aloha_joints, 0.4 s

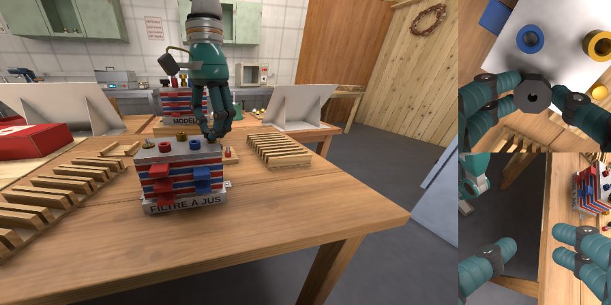R joints 34 51 21 125 -60 110 -173, 296 -223 281, -10 73 -68, 55 61 57, 30, tips 0 -24 145, 12 23 147, -12 23 146. L joints 117 69 -112 110 -74 64 127, 444 221 151, 0 0 -100, 33 94 0, 24, tips 0 21 145, 12 -19 146, -12 -20 147. Torso joints 471. Base. Head 28 27. Camera 189 43 252, 79 42 -45, 47 -88 0
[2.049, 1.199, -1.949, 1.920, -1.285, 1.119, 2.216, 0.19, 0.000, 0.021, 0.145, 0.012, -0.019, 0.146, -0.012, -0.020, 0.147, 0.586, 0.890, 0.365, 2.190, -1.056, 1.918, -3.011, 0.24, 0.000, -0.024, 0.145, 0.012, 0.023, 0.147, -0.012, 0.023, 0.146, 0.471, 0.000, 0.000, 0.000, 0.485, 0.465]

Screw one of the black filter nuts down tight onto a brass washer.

[1.993, 1.208, -1.876, 1.921, -1.310, 1.159, 1.374, 0.07, 0.000, -0.004, 0.134, 0.012, -0.001, 0.139, -0.012, 0.001, 0.139, 0.582, 0.888, 0.365, 2.189, -1.057, 1.919, -3.014, 0.24, 0.000, -0.024, 0.145, 0.012, 0.023, 0.147, -0.012, 0.023, 0.146, 0.472, 0.000, 0.000, 0.000, 0.483, 0.463]
